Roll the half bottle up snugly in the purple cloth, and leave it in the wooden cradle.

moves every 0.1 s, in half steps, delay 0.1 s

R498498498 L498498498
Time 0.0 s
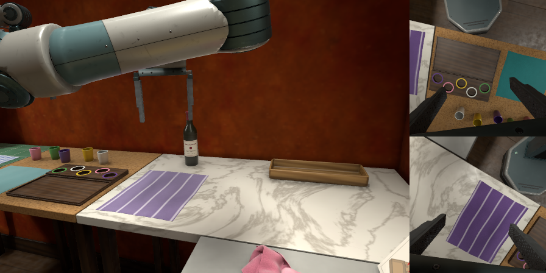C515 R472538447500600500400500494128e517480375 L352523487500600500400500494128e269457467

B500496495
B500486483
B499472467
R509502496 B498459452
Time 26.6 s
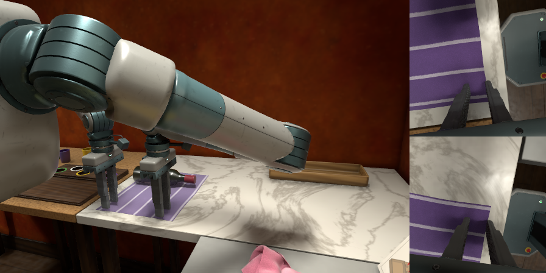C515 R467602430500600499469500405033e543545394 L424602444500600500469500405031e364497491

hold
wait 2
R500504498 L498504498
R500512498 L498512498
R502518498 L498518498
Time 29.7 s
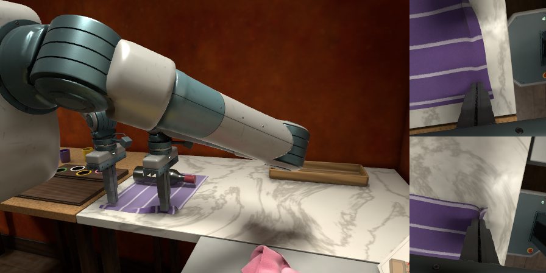C515 R469601434500600499469500405002e543544396 L425601448500600500469500405000e363496492

hold
hold
hold
hold
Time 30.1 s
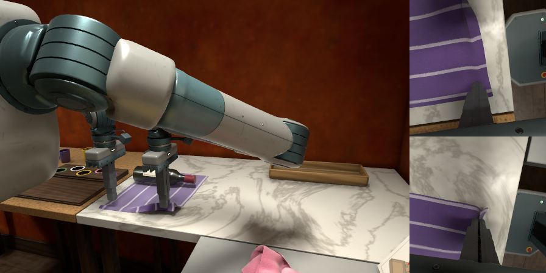C515 R468599434500600499469499405002e543543397 L425599447500600500469500405000e363495492

hold
L497502496
L495508495500500500535
L494516491
L494522491
L496520491
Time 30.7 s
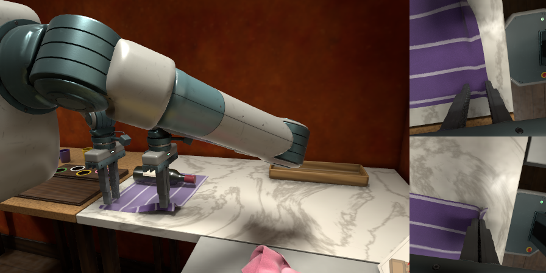C515 R468599434500600499469499405002e543543397 L424600447500600500469500405035e363496491

hold
L497506496
hold
hold
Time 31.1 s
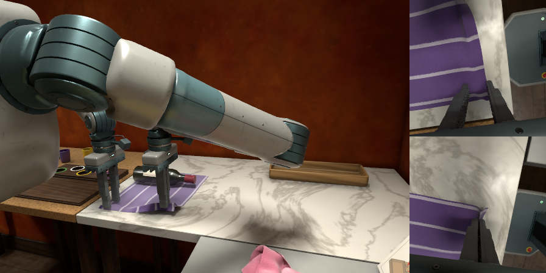C515 R468599434500600499469499405002e543543397 L424603446500600500469500405035e363498491

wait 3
L498502498
L498508498
L498514498
L498516498
L498514498
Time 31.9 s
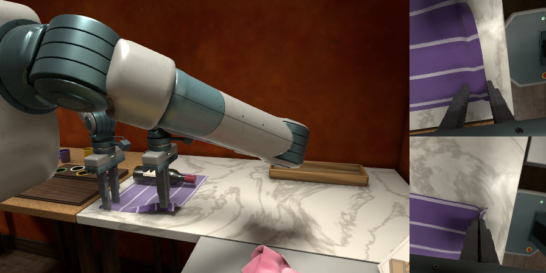C515 R468599434500600499469499405002e543543396 L424604446500600500469500405035e363499491

L498510498
hold
L498508498
R498500500 L500506502
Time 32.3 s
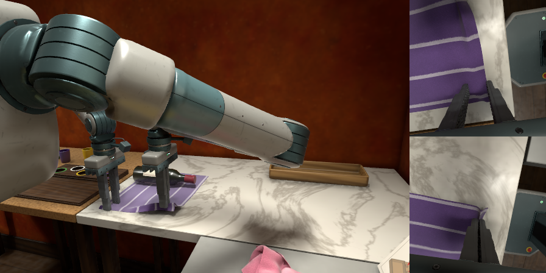C515 R468599434500600499469500405002e543543396 L424605446500600500469500405035e363500491

L501506506
L502504510500500498490
L503504514
L503504514500500500490
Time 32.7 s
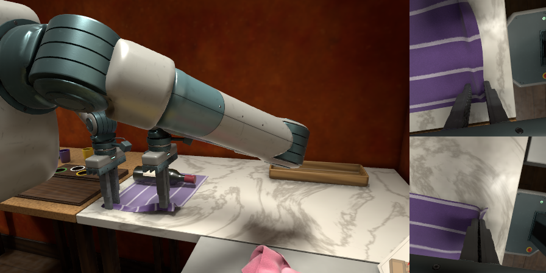C515 R468599434500600499469499405002e543543397 L425605447500600500469500405025e363500491

L503504516500500500490
L503504516500500500492
L501504514502500500493
L500504510502500500495
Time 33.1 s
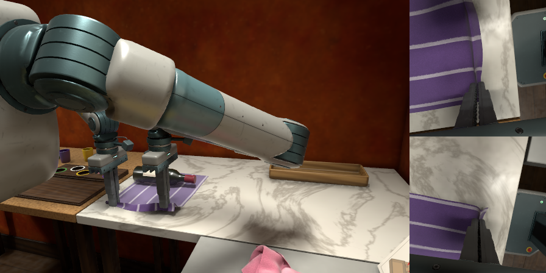C515 R468599434500600499469499405002e543543397 L426605449500600499469499405005e362500492

hold
hold
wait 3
R501482506 L499482506
R503464514 L500456512
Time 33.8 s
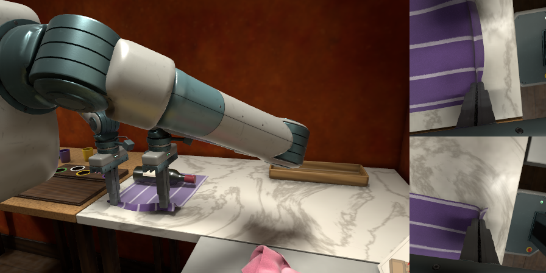C515 R468599434500600499469499405002e543543397 L426605450500600500469500405002e362499492

R505436525e508456527 L505418524
R508416537e514428538 L509388533
R515400552e513412544 L514376548
R520392569500500500500e513396546 L519376564
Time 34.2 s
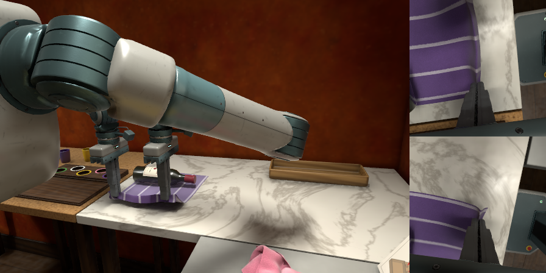C515 R469592437500600500469500405002e544538400 L426596453500600500469500405002e360493492

R525392585e509392545 L524386579
R530396598e501400545 L528398590
R534410609 L533414602
R536428619 L535432611
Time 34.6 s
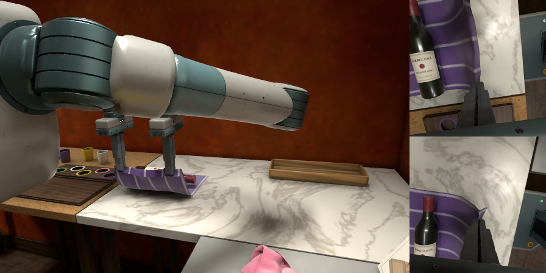C515 R473576449500600499469499405002e545522407 L430578464500600500469500405002e356480491

R540450627498500500500 L538452619496500501500
R543472632496500501500 L539474623494500501500
R543496634493500504500 L539496623490500502500
R543520630489500504500 L536518619487500505500
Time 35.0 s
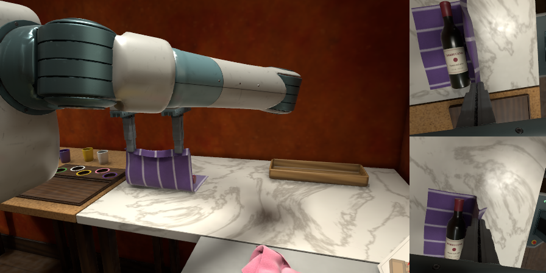C515 R479567467499600497469497405002e542514414 L436569481499600498469498405002e355478491

R539546621487500505500 L535540611485500505500
R536566609484500503500 L530560600483500506500
R530588590484500503500 L525578585483500506500
R524602571482500504500 L519590565483500506500
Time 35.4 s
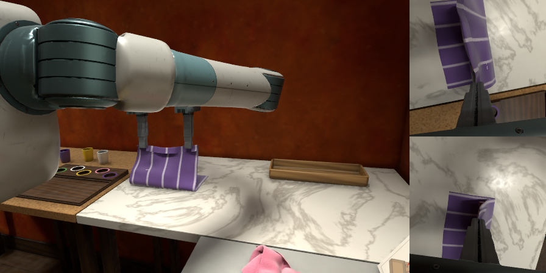C515 R485572487496599489469489406002e534515423 L442573499496599489469489406002e362487491

R515612542482500504500 L510598541485500505500
R506614517484500503500e446546533 L504600518485500505500
R496606491488500502500 L497596495487500505500
R490594471490500502500 L494586479491500504500
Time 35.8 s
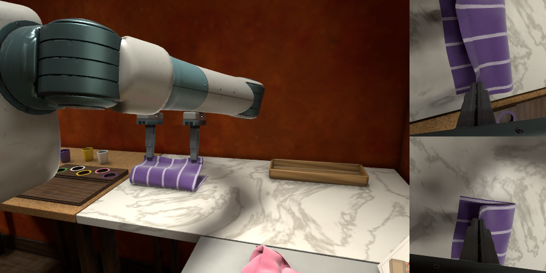C515 R488587496493598479470478407002e524521430 L444587508494598480469479407002e372500490

R485574458 L490572471e511546492
R484554450 L489558467e505532497
R483534448 L490540469
R482518451 L489522474
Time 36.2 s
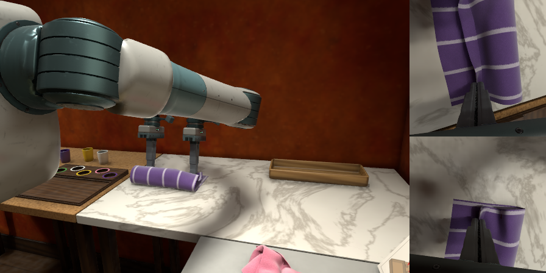C515 R487600491493597475470474408002e523528429 L443600505492597476470474408002e374508488

R483508455 L491508477
R485502458 L490502480
R487502468 L493500483
L493500487498500500500
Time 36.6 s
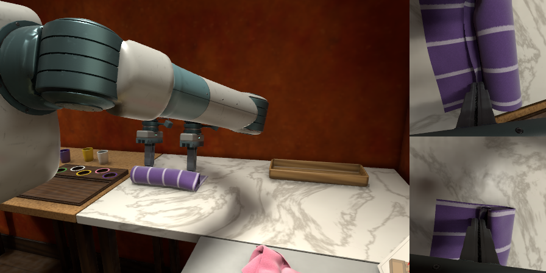C515 R485603484493597476470475408002e527530424 L442603501492597476470475408002e372508489

R500498500 L497500495
R506496517 L498498502
R508494531 L502496508
R509494533500500500511 L502496510500500500511
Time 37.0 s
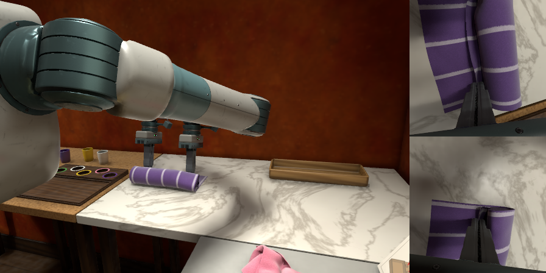C515 R484603483492597475470474408002e527531424 L442603500492597475470474408002e372509489

R507494525
hold
hold
R500494502 L498494500
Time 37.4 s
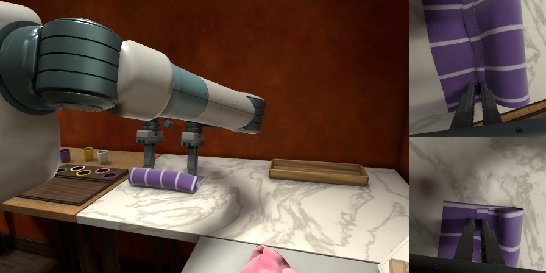C515 R486603487492596475470474408013e525530426 L442603502492596475470474408013e373509489

R502480508 L502478508
R504460518502500500500 L504458518502500500500
R505430524510500498500 L507426523509500496500
R501406524517500494500 L503402524519500492500
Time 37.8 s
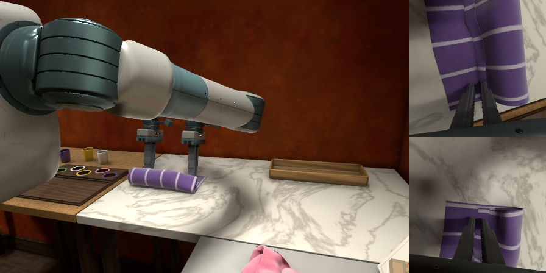C515 R486601489492597475470474408013e525529427 L443601503492597475470474408013e373508489

R478400511523500491500e524450495 L476390513525500491500
R446410497525500491504 L443392499525500491508
R408436480523500491500 L405410486519500494500
R381460467519500494507 L381428475513500495515
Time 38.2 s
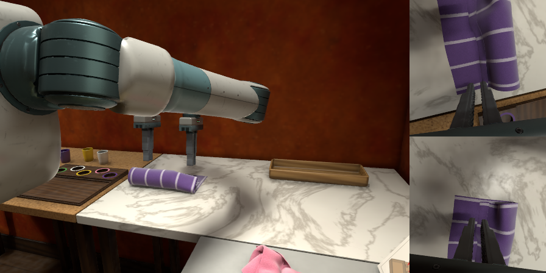C515 R484587491495599485469484406015e528522426 L441586506495599486469485406015e365495491

R365478460515500495500 L367440470509500496500
R362488454514500497504 L361446467509500496510e354446497
R368494453512500498500 L358448465507500496500e349450488
R383502454510500498504 L358448463508500498509
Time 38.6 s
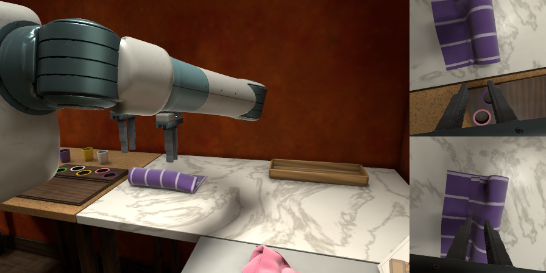C515 R466582486499600495469495405026e525522429 L423576502498600493469493405040e343485492

R412514461508500498500 L362450465508500498500
R447526468 L373454467506500499511
R475524478 L397464474506500499500
L422472479
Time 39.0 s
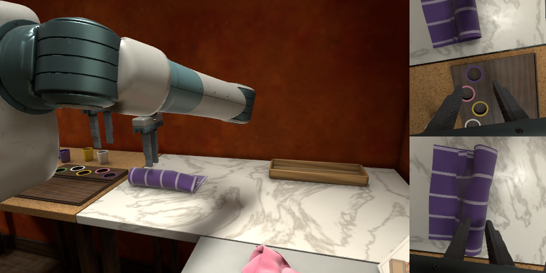C515 R451584480500600500469500405030e520525432 L402568497500600498469499405060e320478489

L453484487
L476490493
hold
hold
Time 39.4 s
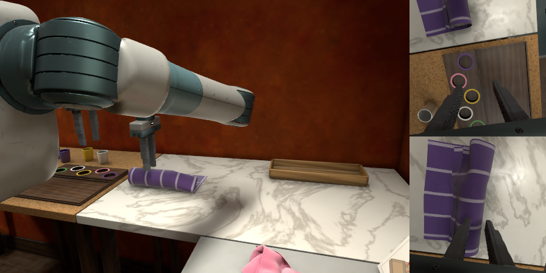C515 R450586479500600500469500405030e520526432 L392565495501600500469500405060e310477485

hold
R499498496
hold
L501498496
L503498495
hold
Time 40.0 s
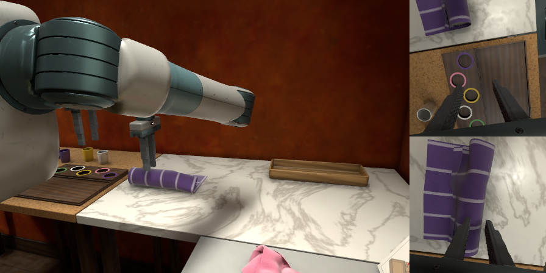C515 R450586479500600500469500405030e520526432 L392565495500600500469500405060e310476485

hold
hold
hold
R498498490
R496500482
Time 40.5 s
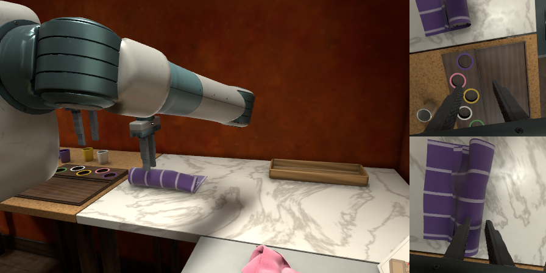C515 R450586479500600500469500405030e520526432 L392565495500600500469500405060e310476485

R496508478
R496518482
R498522488
R499520496
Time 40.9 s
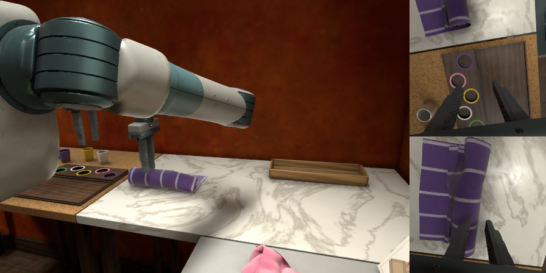C515 R449587476500600500469500405030e520527431 L392565495500600500469500405060e310476485

R507514515
R513508536
R519508555
R524508569
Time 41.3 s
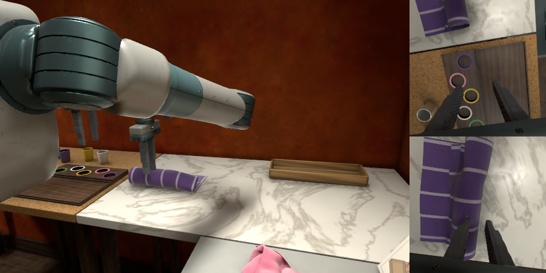C515 R450589479500600500469501405030e520528431 L392565494500600500469500405060e310476485

R527510574
R528510578
R528508578
R528504580
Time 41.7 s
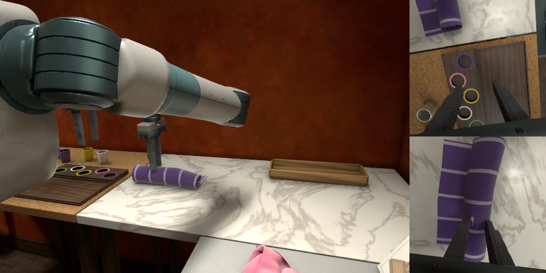C515 R453590491500600500469500405030e517527434 L392565495500600500469500405060e310476485

R531502582
R531502582e463480530
R528506580
R527510574
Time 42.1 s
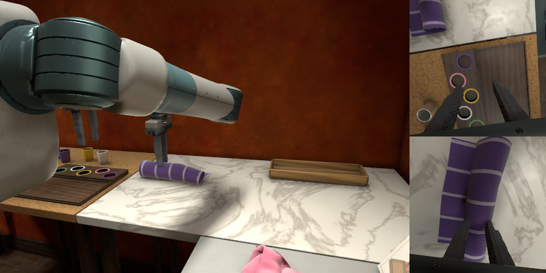C515 R457590503500600499469499405030e512525437 L392565495500600500469500405060e310476485

R523512563
R518514547
R512514530
R507512517
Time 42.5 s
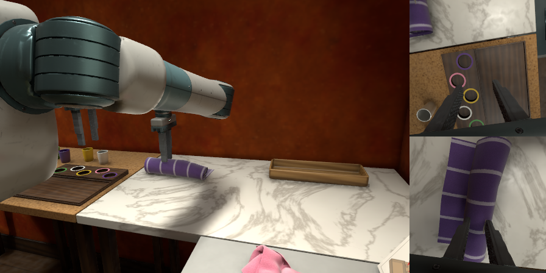C515 R460590512500600499469499405031e507522441 L392565494500600500469500405060e310476485

R506498507
R504484497
R495476476
R486472450502500500490
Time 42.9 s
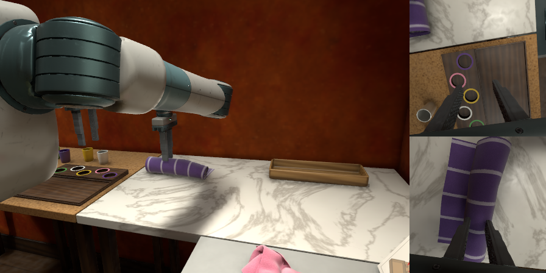C515 R461589513500600499469499405030e506522442 L392565495500600500469500405060e310476485

R477476427502500500493
R475484417500500500492
R479492425
R482496440
